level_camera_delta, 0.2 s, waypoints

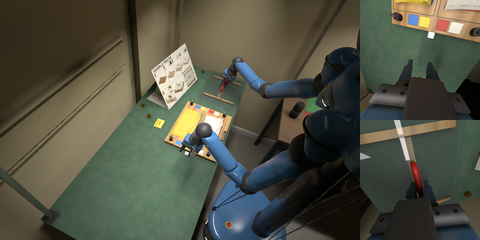R 431 1036 1279, -19 98 8, -90 -21 39, 21. L 119 962 616, -25 96 11, 88 28 -38, 38. Base. Camera 1069, 7 75 65, 100 -9 0

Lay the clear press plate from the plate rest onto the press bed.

R500500500500500500479 B500500500
